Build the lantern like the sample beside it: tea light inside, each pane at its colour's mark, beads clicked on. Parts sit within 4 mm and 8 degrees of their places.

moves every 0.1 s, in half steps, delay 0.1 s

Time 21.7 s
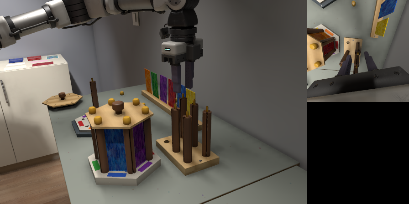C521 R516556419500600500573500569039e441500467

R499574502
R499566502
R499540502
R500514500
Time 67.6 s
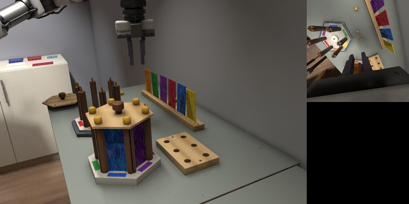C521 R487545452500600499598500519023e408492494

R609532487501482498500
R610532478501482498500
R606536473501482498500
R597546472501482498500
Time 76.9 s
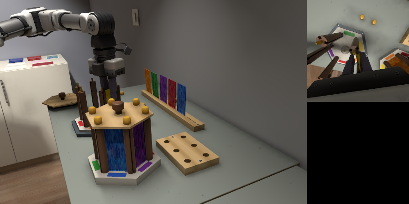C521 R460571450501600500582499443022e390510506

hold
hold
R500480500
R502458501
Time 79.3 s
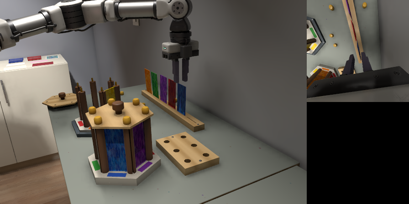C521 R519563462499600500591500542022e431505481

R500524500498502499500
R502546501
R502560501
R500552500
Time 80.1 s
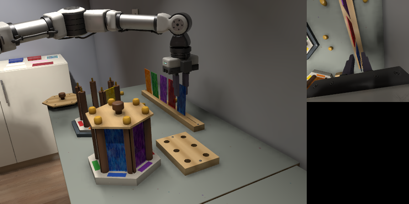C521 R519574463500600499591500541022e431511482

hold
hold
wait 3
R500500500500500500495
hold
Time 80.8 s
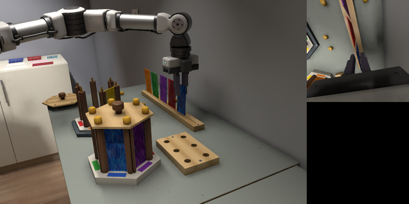C521 R519574463500600499591500541017e431511482

R500500500500500500497
hold
R500500500500500500497
hold
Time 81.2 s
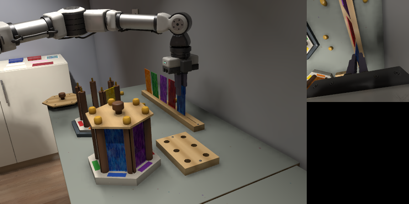C521 R519574463500600499591500541008e431511482

R500500500500500500497
hold
hold
R500482500
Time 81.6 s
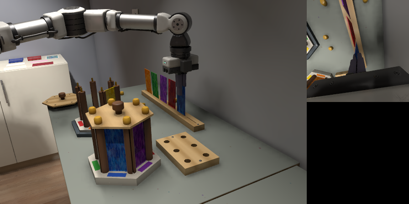C521 R519574463500600499591500541001e431511482

R498458499500498500500
R485434493502490501500
R469420485502478501500
R450418477503472502500
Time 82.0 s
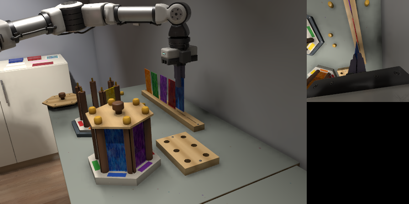C521 R516563461500600500588500548001e429505483

R434422469502470504500
R423430464502470504500
R420434462501468503500
R415436466501468503500
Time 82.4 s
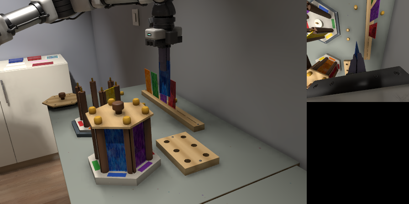C521 R503549455498600502577500564001e422496486

R412436474501468506500
R411434487501470506500
R411434502501470506500e438478526
R413434520502468504500e434488528
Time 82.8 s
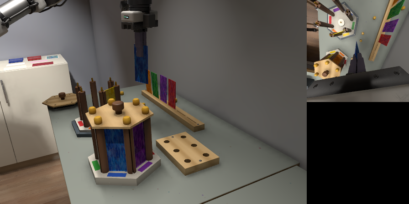C521 R483534451495600503559501581001e407485491

R416436534501468503500
R422436547501468503500
R422442557501468506500
R424464565501470506500
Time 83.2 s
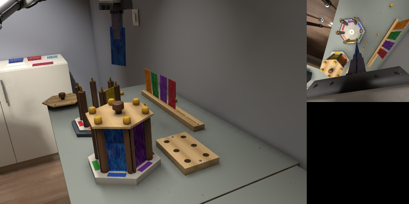C521 R466521460493600502539501592001e391480496

R426492566501470506500
R441536554502468504500
R459574538502470504500
R478584519502476504500
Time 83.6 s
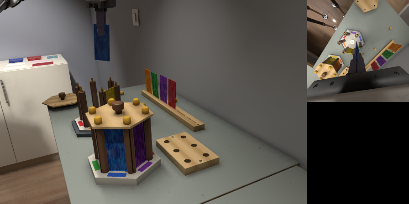C521 R454524470490600502520500598001e378480498

R492570509501482503500
R497540501
hold
hold
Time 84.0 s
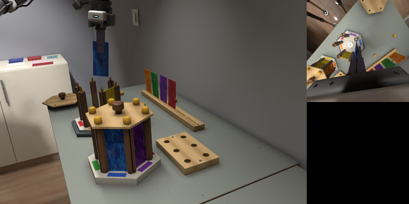C521 R452537472488599501510500599001e375484501

hold
R500502500
R500504500
R499508502
R500510500
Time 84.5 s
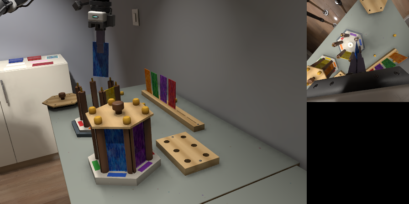C521 R452537472488599501510500599001e375484501

R500512500
R500512500
R500510500
R500510500
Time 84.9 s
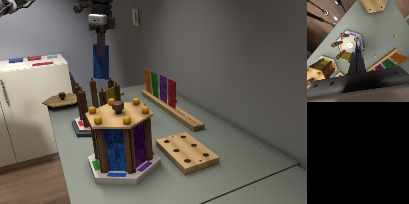C521 R452539472488599501510500599001e375486502

R500510500
R503506499
R506504499
R506506499
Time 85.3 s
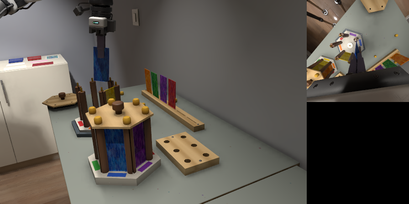C521 R452541472488599501510500599001e375486502

R500510500
R497510501
R497508501
R500504500
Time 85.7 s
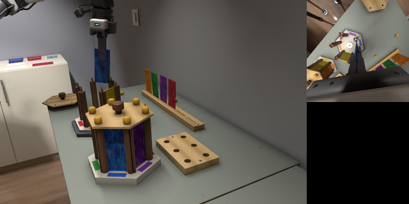C521 R453543472488599501510500599001e375487502

hold
hold
R493502500500498493500
R487506501500498486500
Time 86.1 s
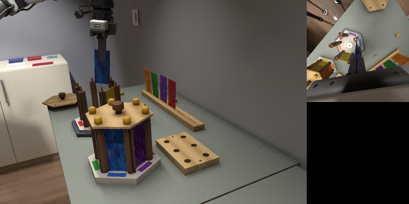C521 R453543472489599501510500599001e375487502

R484512502499500483500
R487522501498500484500
R494548501499500490500
R500572500
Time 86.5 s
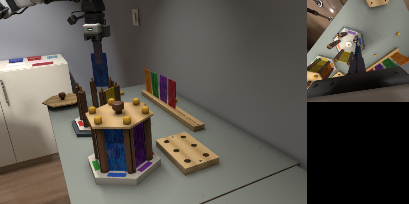C521 R450547472500600500509500600001e367490504

R500588500
R500590500
R498580499
R500562500
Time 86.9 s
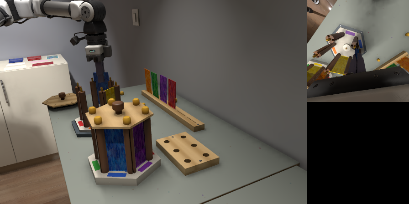C521 R450564472501600500510500600001e367497506

R500534500
R500512500
hold
hold
R500500500500500500521
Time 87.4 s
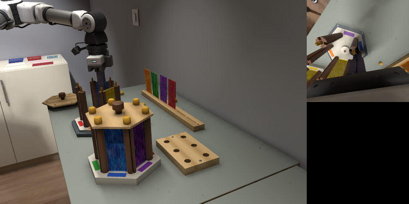C521 R450571472501600501509499600001e368501507

hold
hold
hold
R500500500
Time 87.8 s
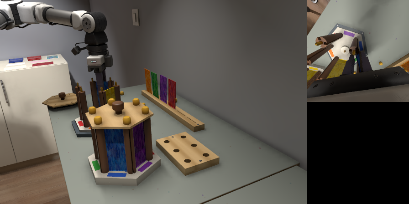C521 R450571472501600501509499600022e368501507

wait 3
R500480500
R500462500
R502446501500506500500
R506440502500512500500
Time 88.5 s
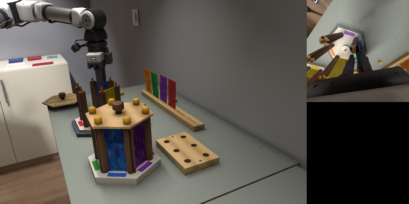C521 R450567472501600501510499600022e367499507

R521432501500522500500
R538430503500532500500
R559442505500536500500
R577460507500536500500
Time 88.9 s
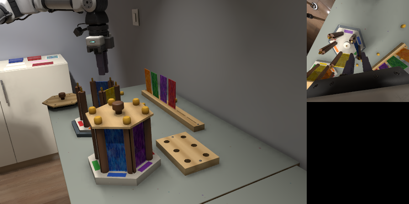C521 R454553472501600501524499597022e370494505

R587480509500536500500
R590494508500538500500
R590506508500538500500
R590512508500536500500
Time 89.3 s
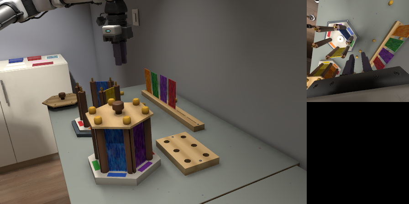C521 R471548474501600500549500587022e386495503

R589516510500536500500
R589518510501536498500
R587520509501536498500
R588520507501536498500
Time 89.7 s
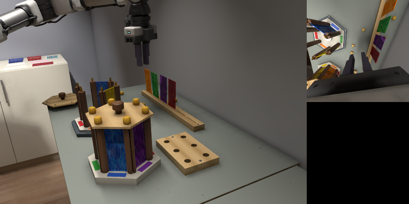C521 R492551476500600499572500569022e407501497

R586526508502536501500
R580534509502536501500
R558546507501530498500
R536548504501522498500
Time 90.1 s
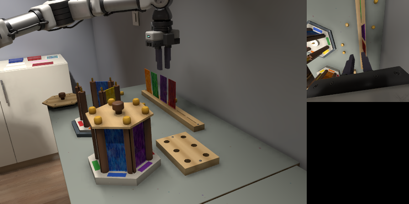C521 R507556478499600499586501551022e419504491

R515532503501512498500
R504512501
hold
hold
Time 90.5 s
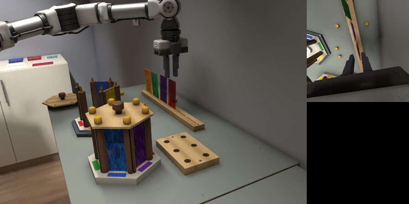C521 R512562478500600500591500541022e423508489

R500524500
R500548500
R500560500
R500554500
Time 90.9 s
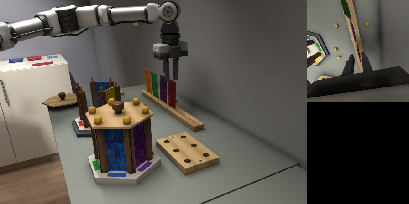C521 R511567478500600500591500542022e423510489

R500534500
R500512500
hold
R500500500500502500495
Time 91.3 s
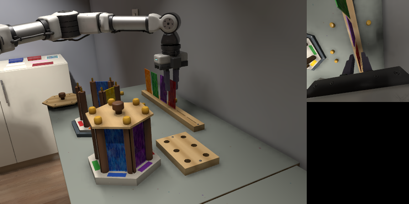C521 R512574478500600500591500542022e423514490

R500500500
hold
R500500500500500500495
hold
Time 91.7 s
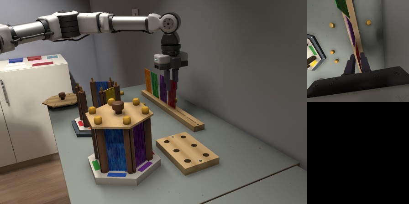C521 R512574478500600500591500541012e423514490

R500500500500500500497
hold
R500500500500500500497
hold
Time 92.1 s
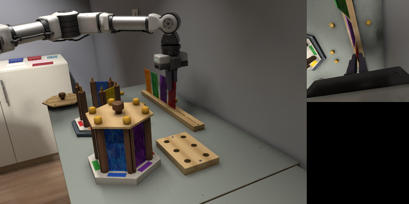C521 R512574478500600500591500541002e423514490

hold
R500500500500500500497
hold
hold
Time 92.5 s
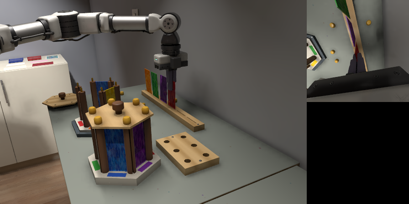C521 R511574478500600500591500541001e423514490

R500480500
R500458500
R493434496
R483422489503500499500
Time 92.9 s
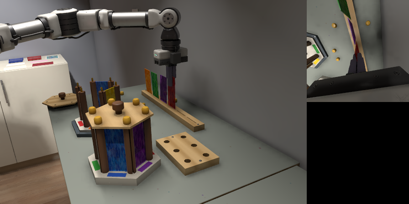C521 R511567478500600500591500541001e422510490

R466416475
R450420463503498502500
R435432453503500502500
R427442448503500502500
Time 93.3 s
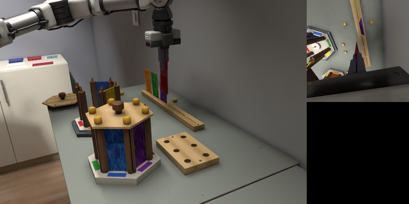C521 R503552472499600502591500542001e418503491

R421452446
R418456447503500502500
R416458450
R412458455502500504500
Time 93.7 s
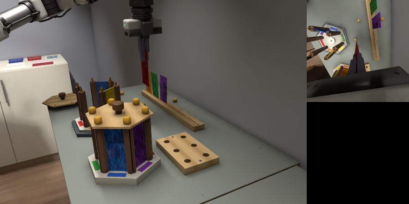C521 R487542461499600505591499541001e408494495

R408458462502498504500
R405458469
R404458476502500501500
R402458482503500502500
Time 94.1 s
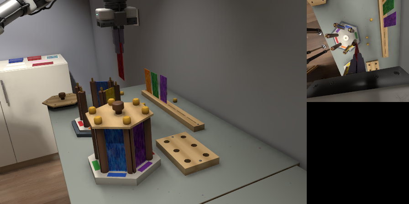C521 R468534454498600507591499542001e396488497

R399462487
R398470488502500504500
R400496492
R409524493503500502500
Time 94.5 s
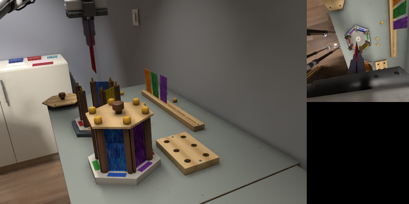C521 R447527451497599510591498541001e381483500

R439546494
R471552498
R493536500
R500514500
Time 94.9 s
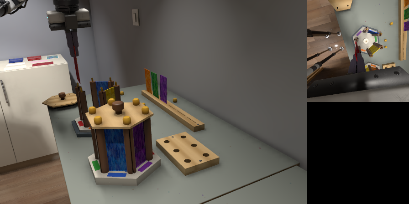C521 R436536450497599511591498542001e371487502

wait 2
R500500500
R500504500
R498510499
R498512499502500501500
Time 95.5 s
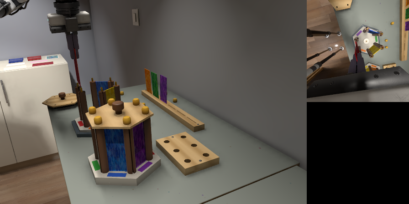C521 R437537450496599511591499542001e372487503

R500512500
R500510500
R500512500
R500512500
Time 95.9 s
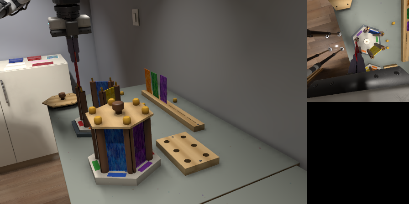C521 R436539450496599512591499541001e372488503

R502510501
R501506498
R503504495
R502506494
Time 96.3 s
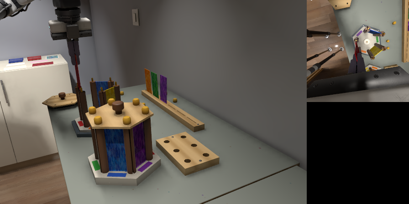C521 R437541450496599512591499542001e373489503

R501508498
R499510502
R499510502
hold
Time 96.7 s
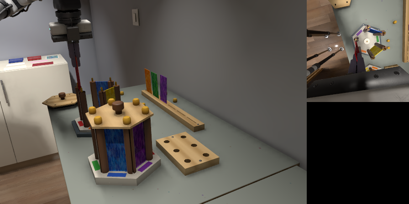C521 R437543449496599512591499542001e373489503

hold
hold
R498502506492500497500
R498506511486500496500
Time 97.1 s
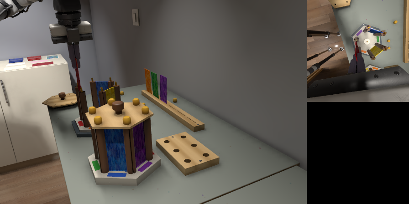C521 R437544449496599512591499542001e373489503

R497512512483500494500
R496522509487500494500
R497548508492500497500
R499572504
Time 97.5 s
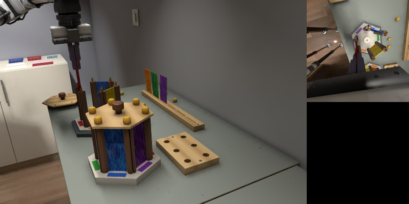C521 R436547452500600501591499542001e366499506

R500588500
R500590500
R500578500
R500562500e503536507
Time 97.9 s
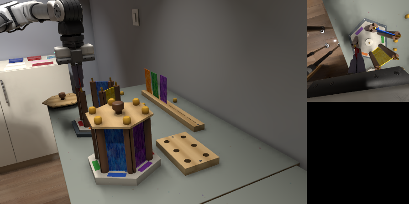C521 R436563452500600500591500542001e366505508

R498534499
R500512500
hold
R500500500
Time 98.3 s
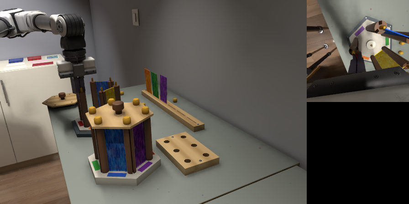C521 R436571452500600500591500542001e367510509

R500500500500500500521
hold
hold
hold
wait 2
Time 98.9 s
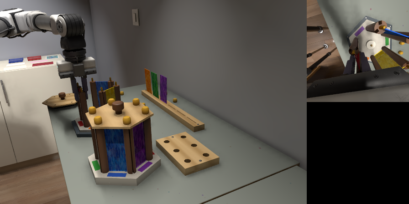C521 R436571452500600500591500542022e367510509

hold
hold
R500482500
R500460500
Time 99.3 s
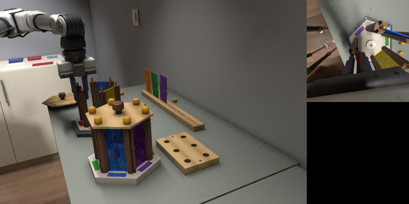C521 R436571452500600500591500542022e367509508

R503446502
R510440507
R532440521
R558444535
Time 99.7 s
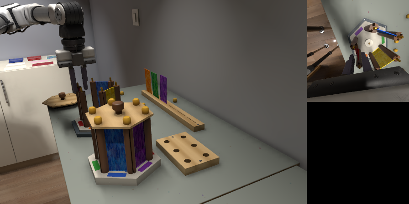C521 R437561452500600500591500542022e367505508

R579460547
R588478552
R591494554
R592504557
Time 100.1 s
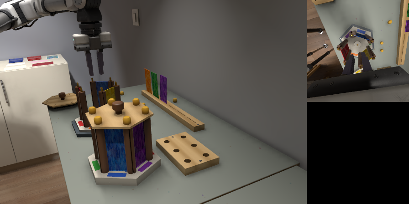C521 R454552463500600500591500542022e378502506

R594510557
R593514556
R593514556
R592516557
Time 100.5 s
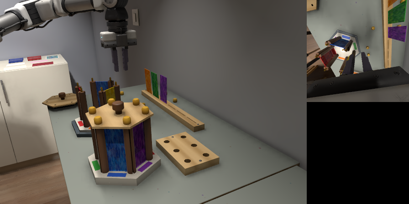C521 R470553473499600500591501542022e388503505

R592516557
R593516556
R593516556
R588518552
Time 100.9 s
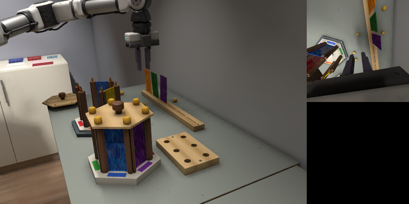C521 R489556484499600499591501542022e402506501

R566530541
R544536528
R521528516
hold
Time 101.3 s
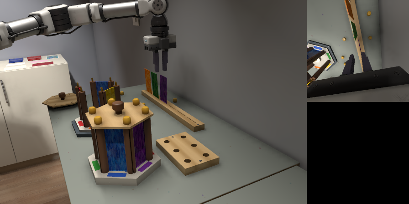C521 R503561493499600499591501542022e414509495

R500502500
hold
R500504500
R499524502501498498500
